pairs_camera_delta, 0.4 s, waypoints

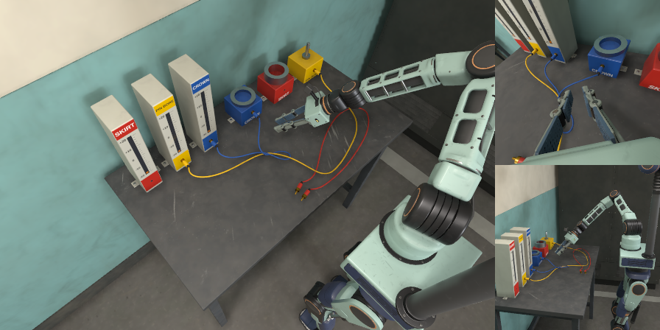R 121 -148 1193, -74 24 63, 16 -85 51, 25. Base. Camera 1054, -1 -53 -85

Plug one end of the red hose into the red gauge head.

position x=+43 y=+43 z=-16 rotation rx=-0.4 ry=-12.7 rz=-22.1 | base forward=+0 left=+0 turn_left=+0.0
